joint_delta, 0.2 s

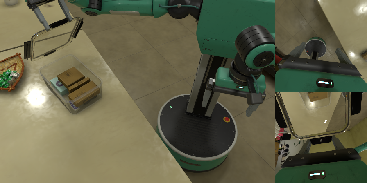R joints 25 83 21 82 -63 111 -48, 442 -617 381, 36 58 -73, -85 52 0, 72. L joints 110 10 -89 81 -71 97 -108, 577 -43 293, 0 0 -100, 0 -100 0, 110. Torso joints 615. Camera 1029 -187 799, -65 -17 -75, -27 96 1

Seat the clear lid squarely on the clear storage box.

R488473529507473516501490
